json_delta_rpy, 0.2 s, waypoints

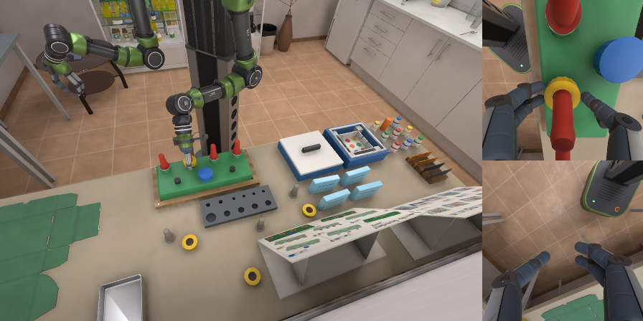R 396 -390 212, 0 0 -100, -37 93 0, 37, tips 0 -28 146, 12 27 147, -12 26 147. L 370 207 94, 0 0 -100, 75 66 0, 54, tips 0 36 145, 12 -35 146, -12 -34 146. Base. Camera 778 655 814, -56 -29 -78, -50 86 4

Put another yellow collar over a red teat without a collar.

{"right": {"position": {"x": 0.1, "y": 0.0, "z": 0.0}, "thumb": {"thumb_x": 0.0, "thumb_y": -0.9, "thumb_z": 0.0}, "index": {"index_x": 0.0, "index_y": 0.5, "index_z": 0.1}, "middle": {"middle_x": 0.0, "middle_y": -0.1, "middle_z": 0.1}}, "left": {"position": {"x": 0.1, "y": 0.0, "z": 0.1}, "rotation": {"roll": 0.0, "pitch": 0.0, "yaw": -0.1}, "grip": 0.47, "thumb": {"thumb_x": 0.0, "thumb_y": 2.9, "thumb_z": 1.0}, "index": {"index_x": 0.0, "index_y": -2.5, "index_z": 0.0}, "middle": {"middle_x": 0.0, "middle_y": -3.3, "middle_z": 0.0}}}
